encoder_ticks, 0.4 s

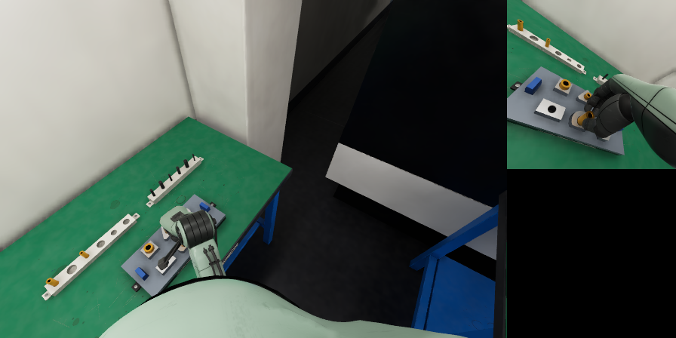R joints 1 -7 133 13 -91 -17, 477 56 95, 1 1 -100, 94 35 1, 14, tips 20 40 149, 31 73 150, 8 73 150, -13 52 67. Torso joints 664. Base. Camera 100 -31 819, 58 -26 -77, -41 -91 0
2064,1970,3566,2201,1014,1849,14,20,40,149,31,73,150,8,73,150,-13,52,67,664,0,0,2048

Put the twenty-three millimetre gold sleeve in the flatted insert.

2064,1960,3551,2201,1039,1843,0,21,55,144,30,66,148,8,65,147,-13,52,67,664,0,0,2048
